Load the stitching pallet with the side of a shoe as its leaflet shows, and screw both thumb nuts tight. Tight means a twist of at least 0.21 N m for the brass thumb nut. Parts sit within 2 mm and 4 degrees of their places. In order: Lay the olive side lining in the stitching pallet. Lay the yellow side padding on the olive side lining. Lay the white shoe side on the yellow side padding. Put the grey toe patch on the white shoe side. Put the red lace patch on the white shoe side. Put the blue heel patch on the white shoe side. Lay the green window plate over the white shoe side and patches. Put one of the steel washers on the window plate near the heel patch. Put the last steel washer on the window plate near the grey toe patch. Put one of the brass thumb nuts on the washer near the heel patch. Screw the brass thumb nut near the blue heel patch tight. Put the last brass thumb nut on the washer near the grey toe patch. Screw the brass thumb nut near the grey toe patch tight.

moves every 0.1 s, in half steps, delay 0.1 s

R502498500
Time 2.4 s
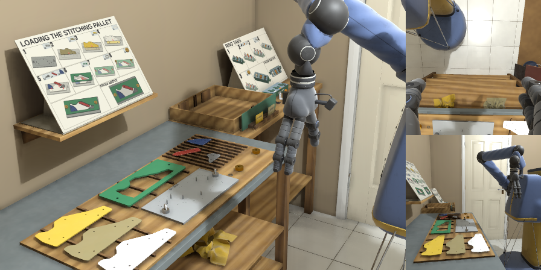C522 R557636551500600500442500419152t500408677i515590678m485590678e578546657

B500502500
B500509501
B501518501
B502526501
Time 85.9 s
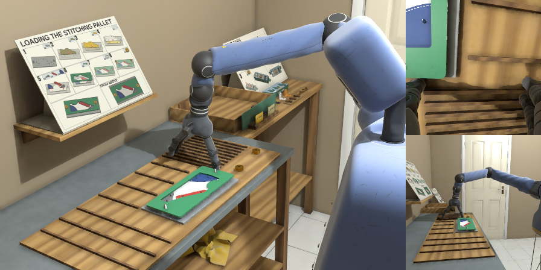C522 R487692661487599508417485554152t500408677i515591678m485591678e603583654

R524500498
R524498506
R521498511
R520500514
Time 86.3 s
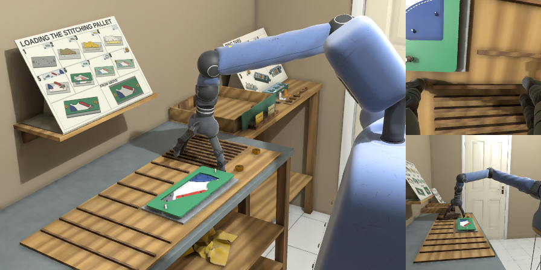C522 R492692662487599508417485554152t500408676i515591678m485591678e608584655

R520498514
R520498516e519506501
R520498516e521504501
R520498514t500501501
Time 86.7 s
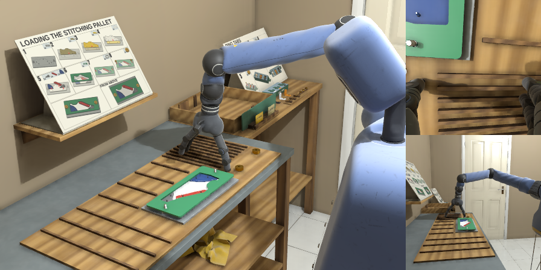C522 R496692666488599508417485554152t500407676i515591678m485591678e613585655

R517496512
R515492509
R509488504
R502482500t500501500
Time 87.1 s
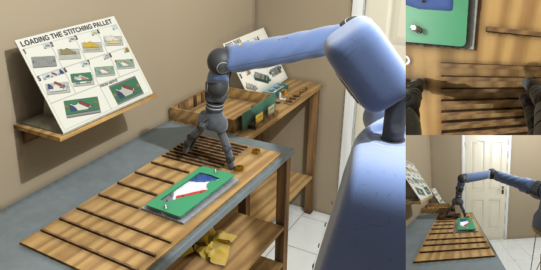C522 R500691668487599508417485554152t500408677i515591678m485591678e617585655

R500484498
Rt500500499
hold
Rt500499500
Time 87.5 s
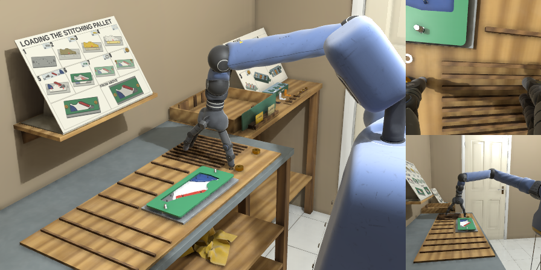C522 R500689669487599509417484554152t500409677i515591678m485591678e617585655

R501494498t500504500i500495500m500495500
R501478498t500512500i500488500m500487500
R501460498500498500500i500488500
R503458495500492498500t500510500i500489500m500490499
R504466493501484498500t500507500i500489500m500490499e499484494
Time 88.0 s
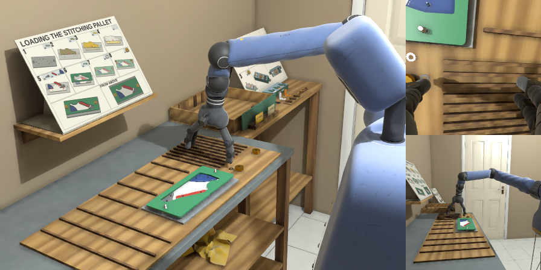C522 R500685669487599509417484553138t500419677i515579678m485579679e618584655

R508478492503474495500t500506500i500489500m500489500e500482494
R512486489502468493500t500506500i500489500m500488500
R514492488500464494500t500506500i500489500m500488500
R514496488500460494500t500507500i500489500m500488500
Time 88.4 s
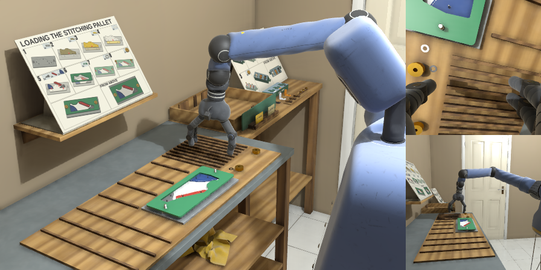C522 R502680667489599508408487537117t500427677i515566678m485567678e619580654

R516498488502460493500t500508500i500488500m500488500
R516496488502460493500t500509500i500488500m500488500
R516496488500458494500t500509499i500488496m500488495e501492498
R515496486500458494500t500509500i500488491m500488490
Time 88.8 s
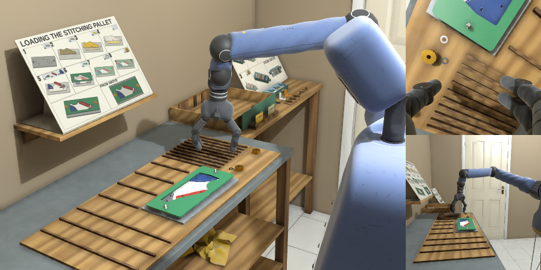C522 R505680665491599506401491507093t500437677i515552678m485552678e620580653

R516496488500460494500t500509500i500487484m500487483
R516498488500460494500t500509500i500489486m500489487
R514498488500460494500t500511493i500490491m500490492
R514496488499460494500t500512489i500490497m500490498e500494498
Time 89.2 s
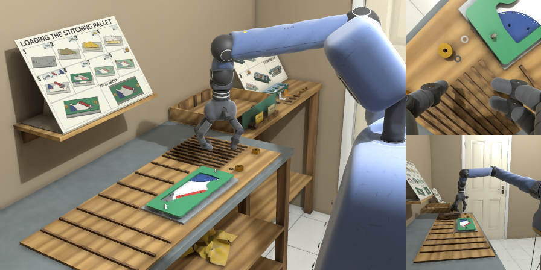C522 R508680663494600504403495475064t500448677i515535663m485534662e620578653

R516498488499460496500t500512484i500489499m500489499e501494498
R516500488499460496500t500512488i500495500m500495500
R514502488499464496500t500510493i500495500m500495500
R512506489499466496500t500507498
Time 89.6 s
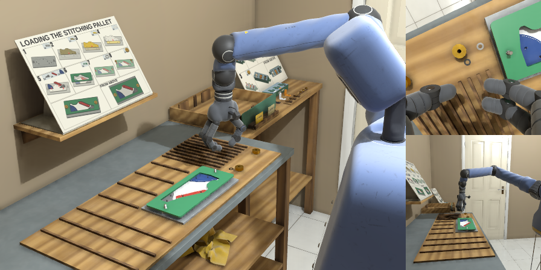C522 R512681661497600502416498446036t500464661i515524660m485523660e621577652

R512512489499468496500t500505500
R512516489500470498500t500505500
R512526491500470498500t500503500e502506501
R512534491500470498500t500503499i500498499m500498499
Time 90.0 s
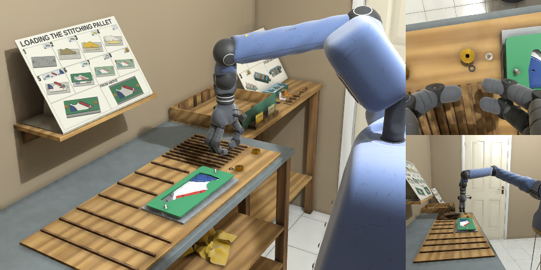C522 R514684659499600501432500427026t500473659i515521660m485520660e622578653

R508528492500478500500t500503500i500499500m500501500
R507520494500488500500t500502500i500499500m500499500
R503508497t500504498i500497499m500498499
Rt500502500i500501500m500501500
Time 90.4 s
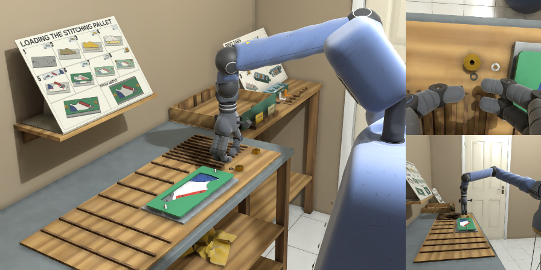C522 R516691658500600500445500416022t500476658i515520660m485520660e622579653

R500496498500500500500
Ri500502501
R501500498
R501512496500496500500
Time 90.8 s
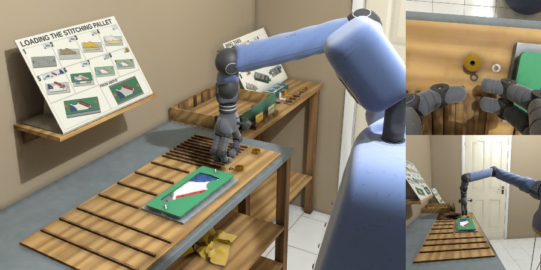C522 R516691658500600500446500416020t500478658i515521660m485521660e622579653

R502524493500492500500
R502524493500492500500
R500518494
R501512496
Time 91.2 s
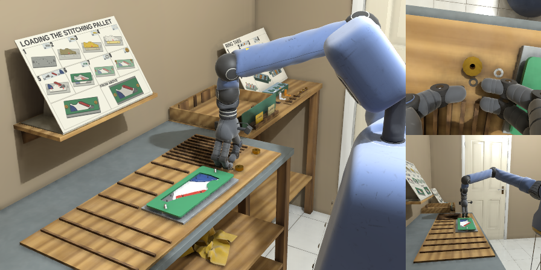C522 R516696657500600500450500413020t500478659i515521660m485521660e621581654

R501510498
R501508498
R500506498t500505500i500496500m500496501
R500502498i500495500
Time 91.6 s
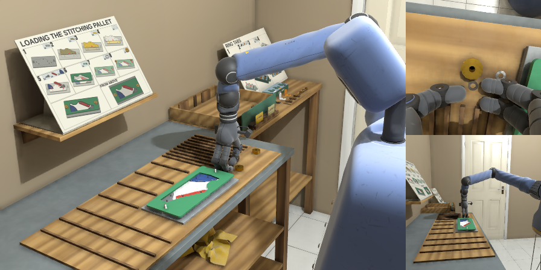C522 R516699657500600500450500413020t500478659i515521660m485521660e621583654

R500500498t500505500i500495500m500495500
Rt500503500i500495500m500495500
Rt500503500i500495500m500495500
R501500498500498500500t500503500i500495500m500495500
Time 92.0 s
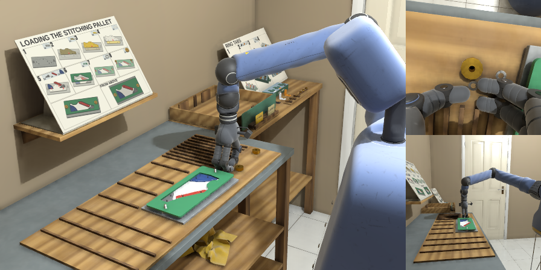C522 R516699657500600500450500413008t500484658i515515660m485515660e621583654

Rt500498500i500499500m500495500
Rm500495500
Rt500500499m500498500
Rt500503499i500498499m500500499
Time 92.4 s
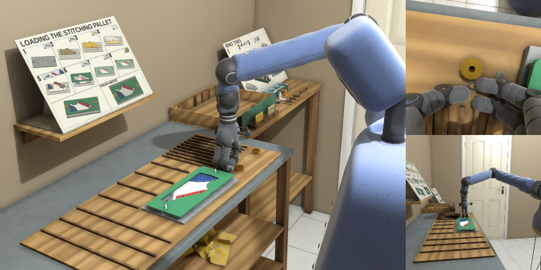C522 R516699657500600500451500413006t500483658i515514660m485509660e621583654

Rt500504499i500497499m500500499
R501498498
R501492498e500494498
R501482498
R499470496i500495498m500499500
R499462494
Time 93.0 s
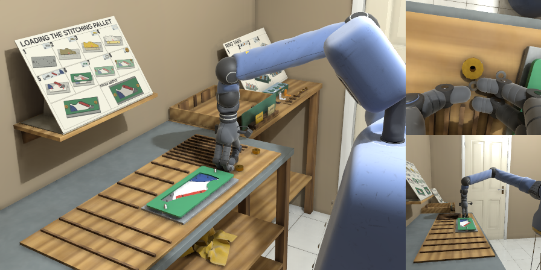C522 R516698657500600500451500413005t500485658i515514661m485509659e621582654

R489450488502502500500
R476442477500504500500
R457460459500506500500e459472492
R444486448500506500500e438476493
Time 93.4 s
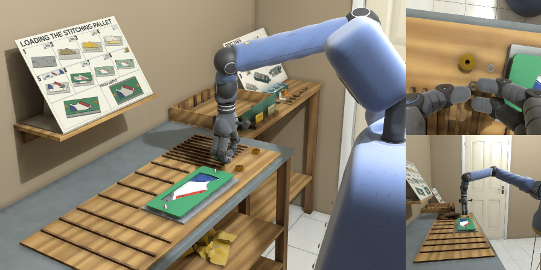C522 R514688655500600500449500414004t500484658i515514661m485508659e620578653

R446500450500504500500
R457504459500502500500
R470502470500502500500
R483500480
